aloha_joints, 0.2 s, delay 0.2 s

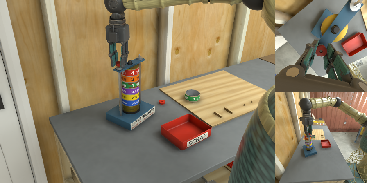R joints 118 14 64 74 -59 -82 -82, 851 37 308, 0 -1 -100, -72 -70 0, 27. Torso joints 637. Camera -89 432 718, 78 -40 -48, -46 -89 0
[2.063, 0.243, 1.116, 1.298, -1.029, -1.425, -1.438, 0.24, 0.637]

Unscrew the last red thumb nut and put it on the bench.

[2.015, 0.266, 1.200, 1.298, -1.094, -1.469, -2.009, 0.19, 0.638]
